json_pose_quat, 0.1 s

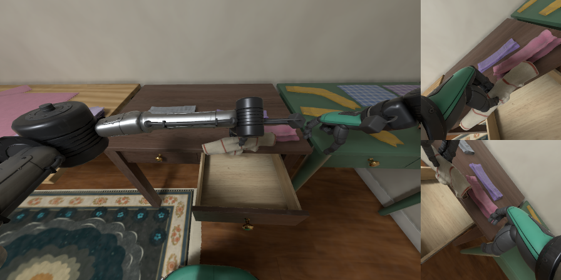R 506 -334 865, 2 1 -100, 92 40 2, 56, tips 15 11 124, 24 82 125, 6 82 125, -10 40 66, -21 39 59. L 526 -93 862, 14 -1 -99, -99 0 -14, 8, tips 16 -26 124, 22 -50 126, 3 -48 126, -12 -48 122, -28 -90 109. Base. Head 3 32. Camera 181 -19 1199, 70 6 -71, 5 -100 -3
{"right": {"position": [0.506, -0.334, 0.865], "rotation": [0.007, 0.546, 0.837, 0.010], "gripper": 0.056, "thumb": [0.015, 0.011, 0.124], "index": [0.024, 0.082, 0.125], "middle": [0.006, 0.082, 0.125], "ring": [-0.010, 0.040, 0.066], "little": [-0.021, 0.039, 0.059]}, "left": {"position": [0.526, -0.093, 0.862], "rotation": [0.045, -0.707, 0.704, -0.052], "gripper": 0.008, "thumb": [0.016, -0.026, 0.124], "index": [0.022, -0.050, 0.126], "middle": [0.003, -0.048, 0.126], "ring": [-0.012, -0.048, 0.122], "little": [-0.028, -0.090, 0.109]}, "base": [0.000, 0.000, 0.000], "head": [0.052, 0.557]}

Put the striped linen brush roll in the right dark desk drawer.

{"right": {"position": [0.507, -0.336, 0.868], "rotation": [0.015, 0.543, 0.840, -0.002], "index": [0.023, 0.083, 0.125], "middle": [0.006, 0.083, 0.125], "little": [-0.021, 0.039, 0.060]}, "left": {"position": [0.507, -0.103, 0.853], "rotation": [0.049, -0.704, 0.707, -0.055], "gripper": 0.000, "thumb": [0.016, -0.042, 0.120], "index": [0.020, -0.041, 0.122], "middle": [0.004, -0.044, 0.123], "ring": [-0.012, -0.047, 0.122]}}
